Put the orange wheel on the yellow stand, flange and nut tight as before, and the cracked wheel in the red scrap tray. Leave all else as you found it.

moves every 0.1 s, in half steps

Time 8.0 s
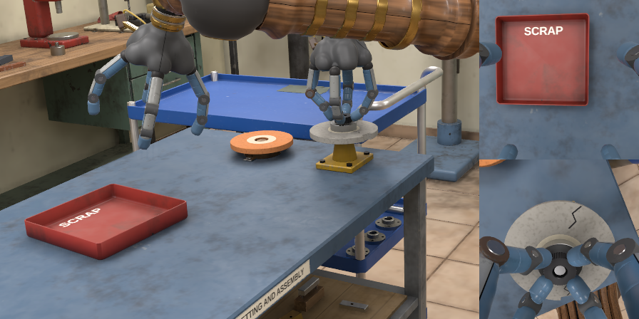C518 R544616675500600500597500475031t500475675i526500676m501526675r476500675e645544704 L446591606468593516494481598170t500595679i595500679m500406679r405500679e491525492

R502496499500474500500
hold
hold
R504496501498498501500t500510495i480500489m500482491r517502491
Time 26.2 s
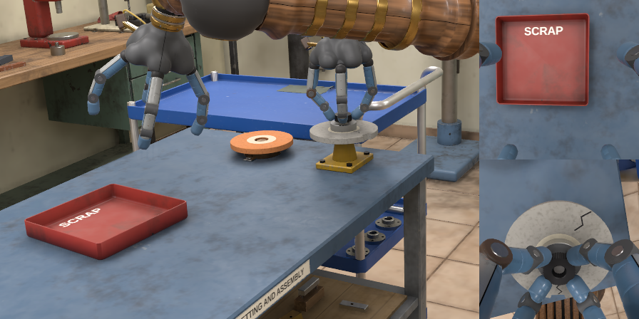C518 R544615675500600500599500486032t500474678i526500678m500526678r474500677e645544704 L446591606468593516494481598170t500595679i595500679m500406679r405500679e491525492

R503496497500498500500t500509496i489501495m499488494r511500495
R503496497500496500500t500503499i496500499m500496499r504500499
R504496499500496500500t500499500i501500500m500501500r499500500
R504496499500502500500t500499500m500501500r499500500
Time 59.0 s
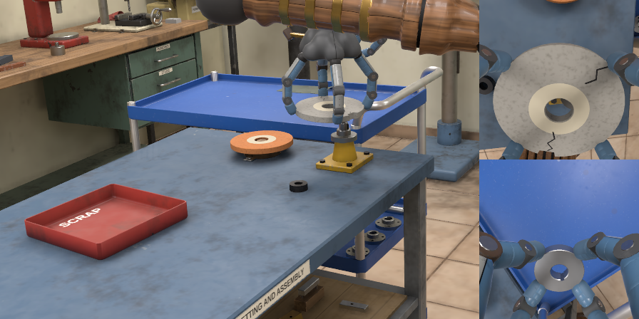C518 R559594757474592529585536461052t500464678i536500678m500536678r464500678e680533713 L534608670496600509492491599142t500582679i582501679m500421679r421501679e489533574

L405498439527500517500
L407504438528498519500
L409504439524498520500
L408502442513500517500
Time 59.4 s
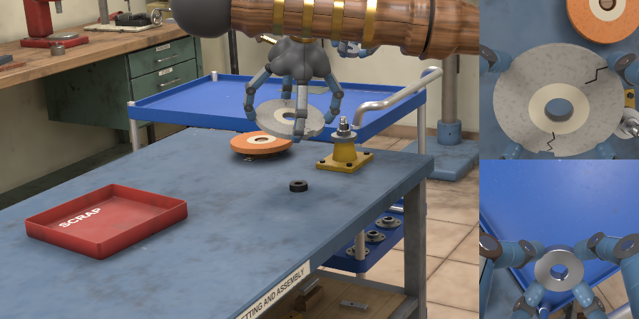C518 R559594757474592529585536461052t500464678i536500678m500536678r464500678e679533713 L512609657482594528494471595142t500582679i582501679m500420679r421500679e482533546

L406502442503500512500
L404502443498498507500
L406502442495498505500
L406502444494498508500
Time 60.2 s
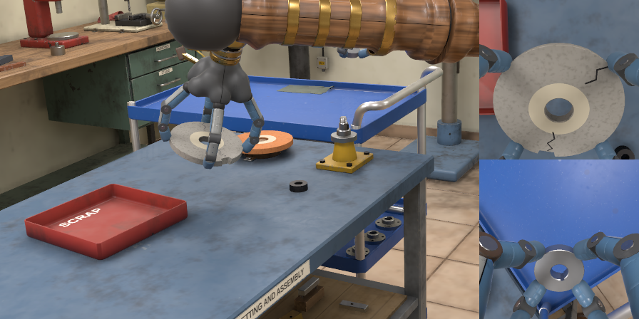C518 R559594757474592529585536461052t500464678i536500678m500536678r464500678e679533713 L468612633473594522495476597142t500582679i582501679m500420679r421501679e484532515

L406500444495498505500
L406500444492498502500
L407500446491498496500
L405500447486498487500
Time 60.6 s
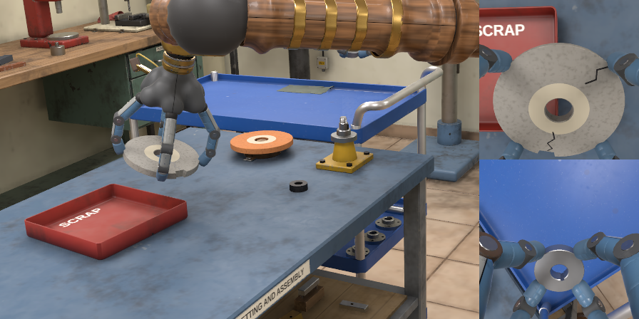C518 R559594757474592529585536461052t500464678i536500678m500536678r464500678e679533713 L447614621475595516494482598142t500582679i582501679m500420679r421501679e485533508

L405502447481498476500
L410508452480498472500
L418516456483500474500i458499494r540501494
L431540460488500478500
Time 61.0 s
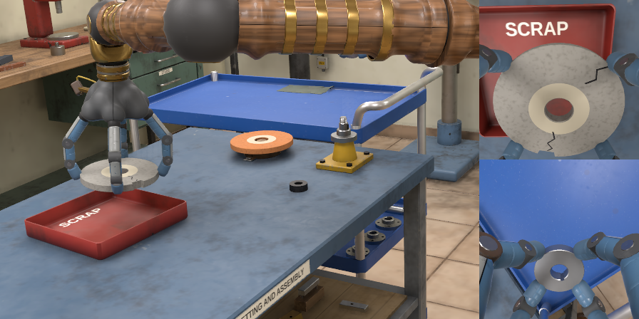C518 R559594757475592529585536461052t500464678i536500678m500536678r464500678e679533713 L430617612494600503492496600142t500582679i582501679m500421679r421501679e483536516

L446566467493498488500
L470580479497498495500
L492574492498500501500
L502556499
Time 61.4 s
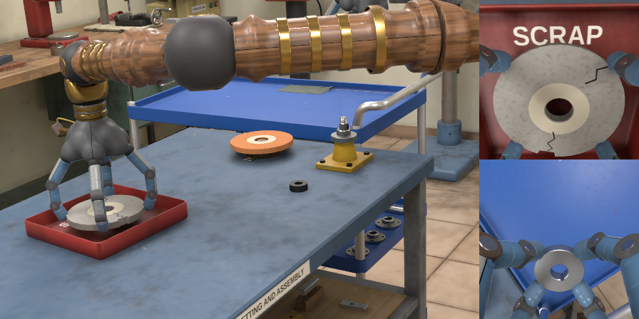C518 R559594757475592529585536461052t500464678i536500678m500536678r464500678e680533713 L421636607502600500492500600142t500582679i582501679m500421679r421501679e481547522

L505534503
L506514500
L504500499
hold
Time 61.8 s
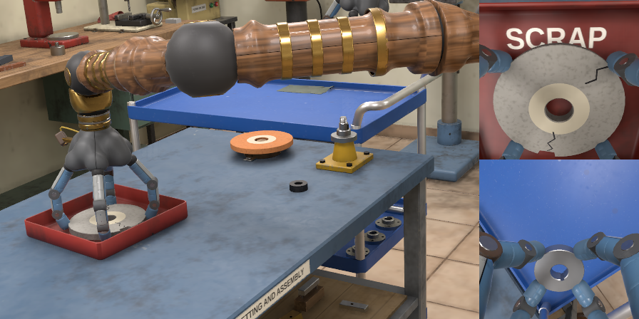C518 R559594757474592529585536461052t500464678i536500678m500536678r464500678e680533713 L422639607500600500491500600142t500582679i582501679m500421679r421501679e481550522

hold
Lt500484500i474500499m501525498r525500498
Lt500497500i496500500m500504500r504500500
L502496499t500501500i501500500m500499500r499500500
L502490499t500501500i501500500m500499500r499500500
L504466499t500502500i501500500m500499500r498500500
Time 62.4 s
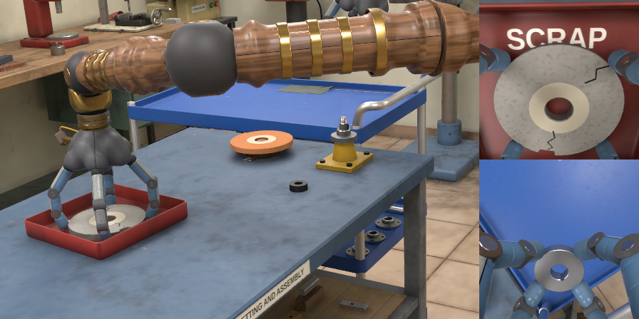C518 R559594757475592529585536461052t500464678i536500678m500536678r464500678e679533713 L421639607500600500491500600147t500584679i584501679m500418679r418501679e481550522

L504438501t500502500i502500500m500498500r498500500
L510416506503500503500t500506500i506500500m500492500r493500500
L519408518504500507500t500510500i512499500m500487500r488499500
L537424538509500516500i509499500r489499500
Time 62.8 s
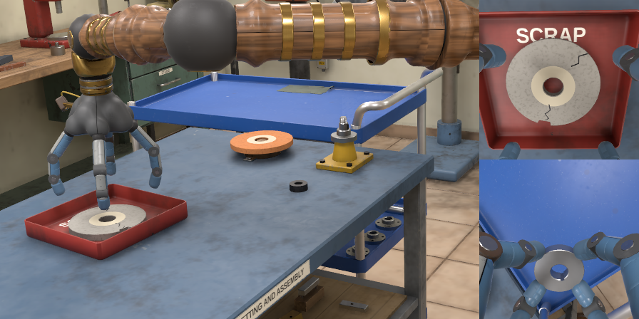C518 R559594757474592529585536461052t500464678i536500678m500536678r464500678e680533713 L424621610495600502492497600164t500592679i593501679m500409679r410501679e482540520

L553450558515500525500i505499500
L564474568518500530500
L567490573518500528500
L568500577518502522500
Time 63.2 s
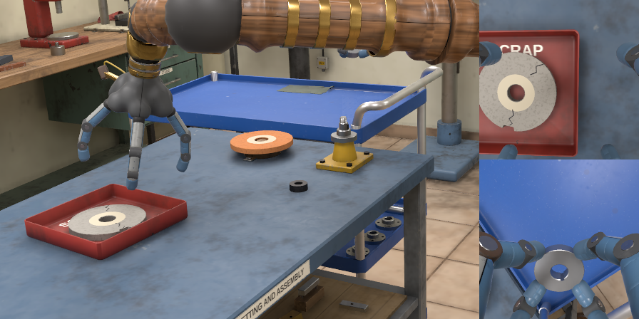C518 R559594757474592529585536461052t500464678i536500678m500536678r464500678e679533713 L437616626475596515493483598170t500595679i595500679m500406679r406500679e483534515

L569502579517502516500
L569502579513502509500
L569500579508502500500
L567500581505502497500
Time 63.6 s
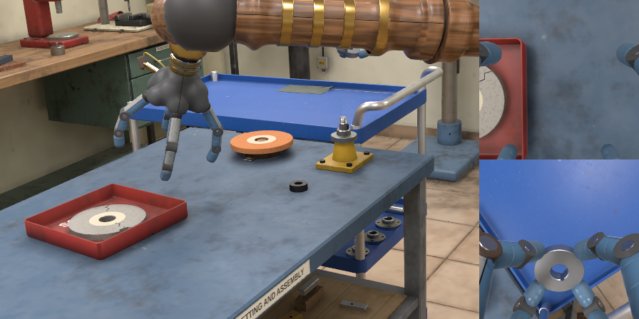C518 R559594757475592529585536461052t500464678i536500678m500536678r464500678e679533713 L451617643470593523495475597170t500595679i595500679m500406679r406500679e482534522

L567500581505502497500e492520570
L567500579505502495500
Ri484500493m499482492 L566502577505502495500
L567502579505502497500
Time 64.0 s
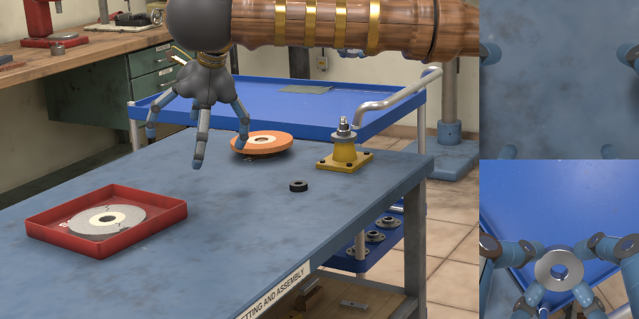C518 R559594757475592529585536461052t500464678i536500678m500536678r464500678e679533713 L465618661474593526495472596170t500595679i595500679m500406679r406500679e481537537

L569500581505502497500
L569500581505502495500
L567500579502500493500
L565500580500500492500
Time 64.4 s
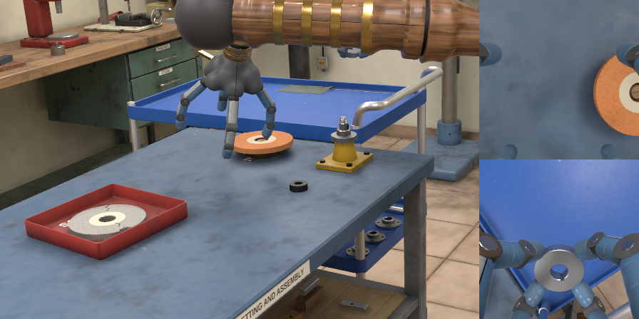C518 R559594757475592529585536461052t500464678i536500678m500536678r464500678e679533713 L480618679478594528494470595170t500595679i595500679m500406679r406500679e483539554

L565500580497502488500
L565500580493502488500
L565500580491502488500
L561500575494502491500
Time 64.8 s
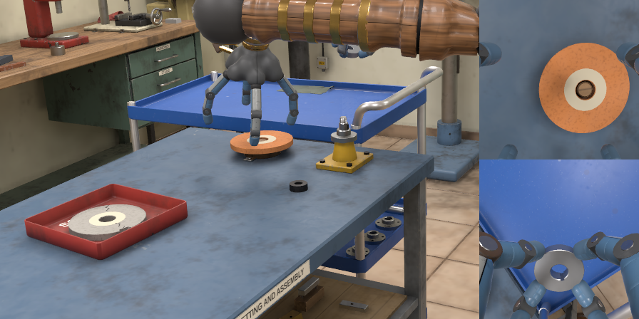C518 R559594757475592529585536461052t500464678i536500678m500536678r464500678e679533713 L494619697488597522493477597170t500595679i595500679m500406679r406500679e489541575

L554500564497500495500
L533498537498500499500
L511496510
hold
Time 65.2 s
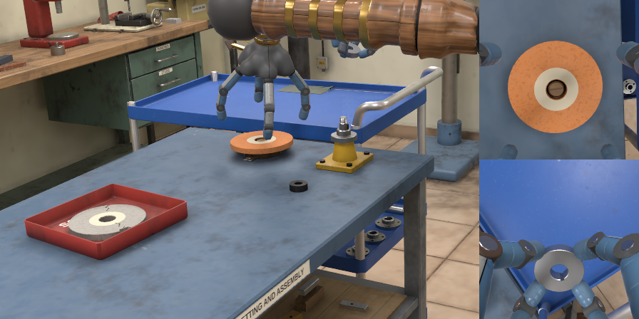C518 R559594757474592529585536461052t500464678i536500678m500536678r464500678e680533713 L500619704489597520493479598170t500595679i595500679m500406679r406500679e494542586

hold
hold
hold
L494518510488500493500t500497500i497500500m500503500r502500500
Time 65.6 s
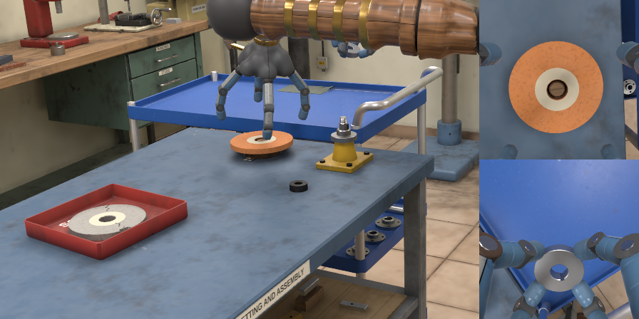C518 R559594757474592529585536461052t500464678i536500678m500536678r464500678e680533713 L500620704489598519493480598170t500595679i595500679m500406679r406500679e493542585

L488538518473500484500t500493500i492500501m500509501r508500501
L494552516471500485500t500498500i498500500m500503500r502500500
L498554507478500489500t500494500i492500501m500508501r508500501
L500548500488500495500t500498500i497500500m500502500r502500500
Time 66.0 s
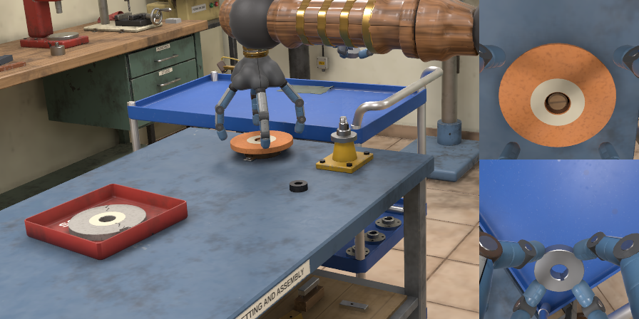C518 R559594757474592529585536461052t500464678i536500678m500536678r464500678e679533713 L499630706499600502492498600160t500591679i590500679m500411679r410500679e502549600

L501538498r503500500
L501520498r499500500
Lt500493500i487500500m500513500r512500500
Lt500499500i500500499m500500499r500500499
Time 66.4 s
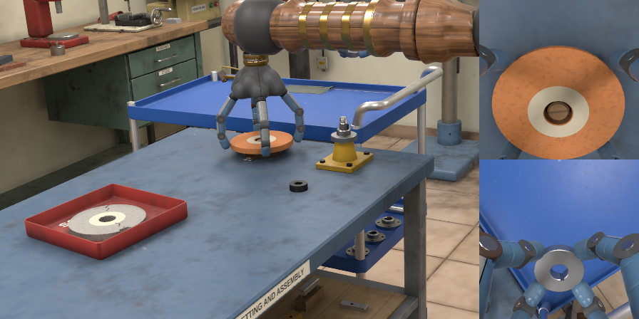C518 R559594757474592529585536461052t500464678i536500678m500536678r464500678e680533713 L498635706500600500492500600149t500585679i583500679m500417679r417500680e503552602

L501498498t500495500i494500500m500507500r506500500
Lt500489500i483500500m500518500r516500500
Lt500477499i467500498m500534498r532500498
Lt500474498i460500495m500541495r539500495
hold
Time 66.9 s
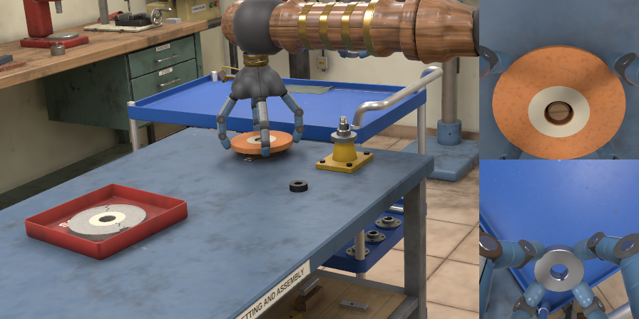C518 R559594757474592529585536461052t500464678i536500678m500536678r464500678e680533713 L498635706500600500492500600142t500581679i581500679m500419679r419500679e503552602

Lm500539495
Lt500476498
Li461499495
hold
L501494498
L501482498
L501462498
L501436498
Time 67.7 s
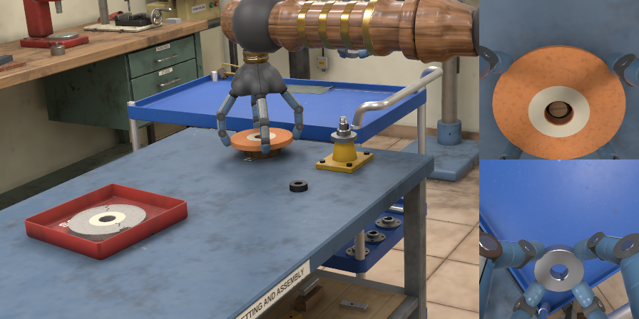C518 R559594757474592529585536461052t500464678i536500678m500536678r464500678e680533713 L498632706500600500492500600142t500581679i581500679m500419679r419501679e503550601

L503414497
L511402493
L521404484
L544426470499500498500
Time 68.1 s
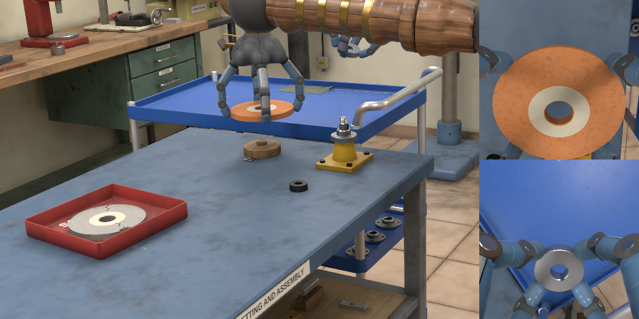C518 R559594757474592529585536461052t500464678i536500678m500536678r464500678e680533713 L501614705499600500492500600142t500581679i581500679m500419679r419501679e502540599

L565450456m501539495r538498495
L579476446
L582490443
L584498444
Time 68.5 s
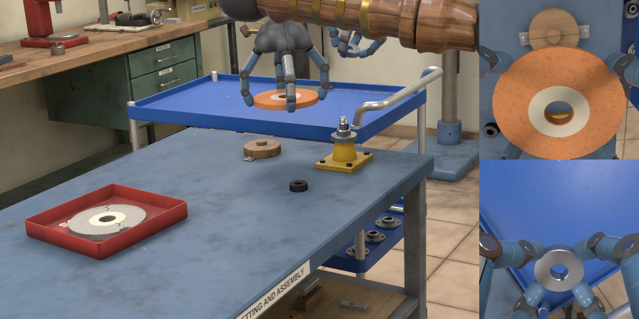C518 R559594757474592529585536461052t500464678i536500678m500536678r464500678e680533713 L516608694499600501492499600142t500581679i581500679m500419679r419500679e497534590

L586498444
L588496443
L586498444
L581508447
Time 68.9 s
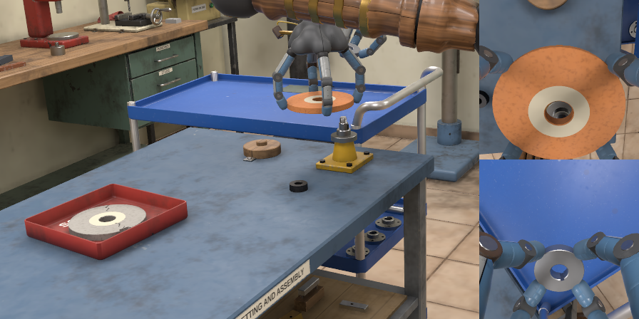C518 R559594757474592529585536461052t500464678i536500678m500536678r464500678e680533713 L535608682499600501492499600142t500581679i581500679m500419679r419500679e494532585

L572520452
L544540470
L516554490
L501540498
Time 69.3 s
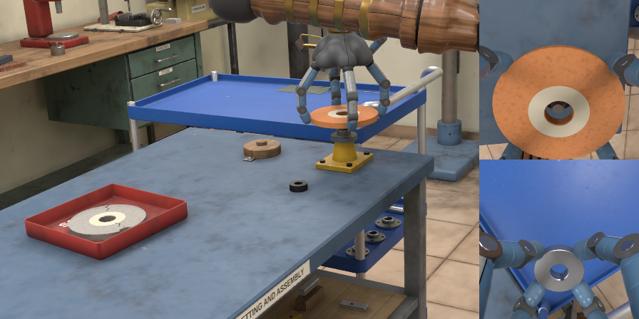C518 R559594757474592529585536461052t500464678i536500678m500536678r464500678e679533713 L544617675500600500492500600142t500581679i581500679m500419679r419500679e494535585

hold
hold
hold
hold
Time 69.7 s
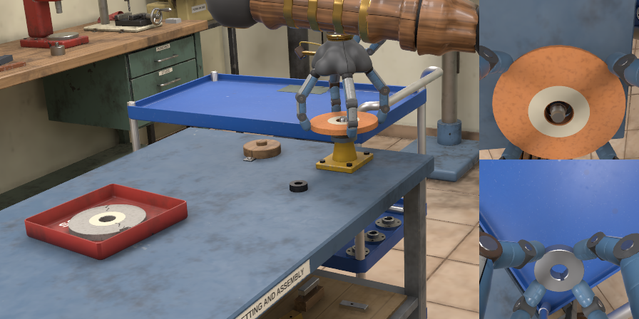C518 R559594757474592529585536461052t500464678i536500678m500536678r464500678e680533713 L544619675500600500492500600142t500581679i581500679m500419679r419500679e493536585

hold
L500500500
L499502498
L501508498
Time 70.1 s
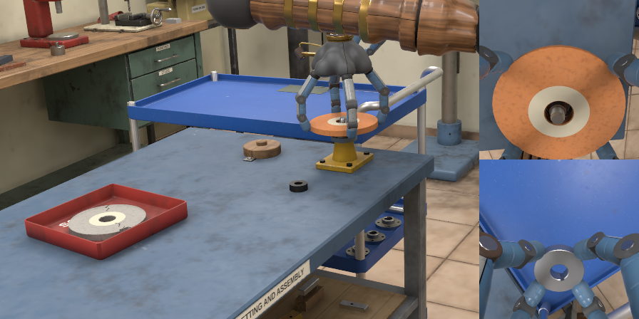C518 R559594757474592529585536461052t500464678i536500678m500536678r464500678e679533713 L544619676500600500492500600142t500581679i581500679m500419679r419500679e493537585

L501512498
L501516498i461498495m500539495
L501516498
L502508499
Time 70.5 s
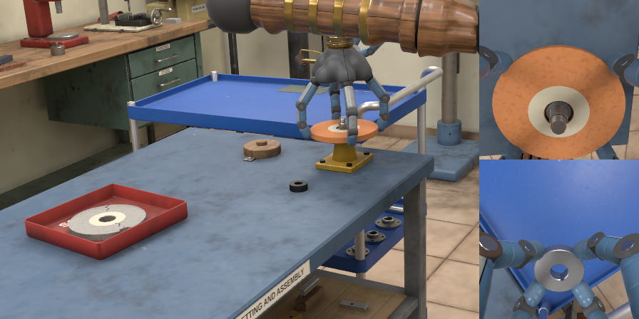C518 R559594757474592529585536461052t500464678i536500678m500536678r464500678e679533713 L544624675500600500492500600142t500581679i581500679m500419679r419500679e493539585

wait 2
L502500499t500488500i480499499m500520499r519499499
Lt500499500i500500501m500500501r500500501
L501498498t500501500i501500500m500499500r499500500
L501492498t500502500i501500500m500499500r499500500
